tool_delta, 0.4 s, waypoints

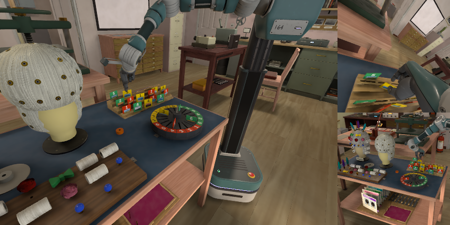R -214 312 785, -5 99 10, -38 -11 92, 6, tips 15 31 124, 16 62 126, 7 43 74, -10 40 66, -21 39 59. Base. Camera 414, 2 50 87, 100 -4 0

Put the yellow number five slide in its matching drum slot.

R500497516500500500496t500504500i501495500m500500500r500500500l499500499 B500500500
